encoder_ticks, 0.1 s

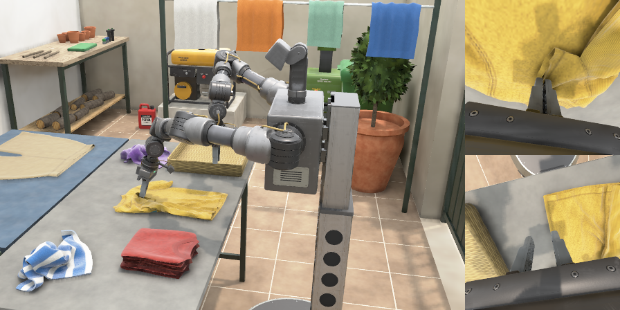R joints 112 32 -107 139 -67 7 16, 373 -181 142, 0 9 -100, 0 100 9, 30. L joints 93 -19 -124 45 -65 10 -21, 645 -31 30, 26 9 -96, -1 100 9, 3. Torso joints 689. Base. Camera -21 1690 923, 16 -92 -37, -98 -18 1
3318,2410,829,3631,1281,2122,2233,30,3103,1830,641,2560,1305,2161,1811,3,689,0,0,2048

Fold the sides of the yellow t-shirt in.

3318,2410,829,3631,1281,2122,2233,30,3105,1838,652,2590,1301,2143,1828,0,689,0,0,2048
